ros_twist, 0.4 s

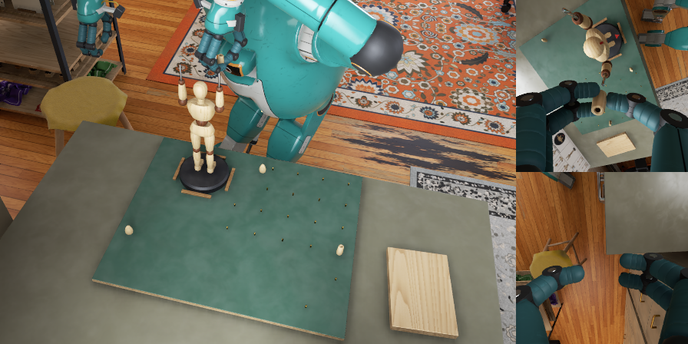R 423 -198 256, 1 0 -100, 86 51 1, 35, tips 0 -27 129, 12 26 131, -12 25 131. L 362 176 372, 10 -2 -100, -100 -2 -10, 4, tips 0 12 129, 12 -10 131, -12 -9 130. Base. Camera 940 777 990, -51 -42 -75, -68 73 5

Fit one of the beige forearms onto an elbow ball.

right_twist: {linear: {x: 0.000, y: 0.000, z: 0.000}, angular: {x: 0.00, y: 0.00, z: 0.00}}
right_gripper: {position: 0.035}
right_thumb: {thumb_x: 0.000, thumb_y: 0.000, thumb_z: 0.000}
right_index: {index_x: 0.000, index_y: 0.000, index_z: 0.000}
right_middle: {middle_x: 0.000, middle_y: 0.000, middle_z: 0.000}
left_twist: {linear: {x: -0.001, y: -0.006, z: -0.005}, angular: {x: 0.00, y: 0.00, z: 0.00}}
left_gripper: {position: 0.000}
left_thumb: {thumb_x: 0.000, thumb_y: 0.000, thumb_z: 0.000}
left_index: {index_x: 0.000, index_y: 0.000, index_z: 0.000}
left_middle: {middle_x: 0.000, middle_y: 0.000, middle_z: 0.000}
cmd_vel: {linear: {x: 0.000, y: 0.000}, angular: {z: 0.000}}
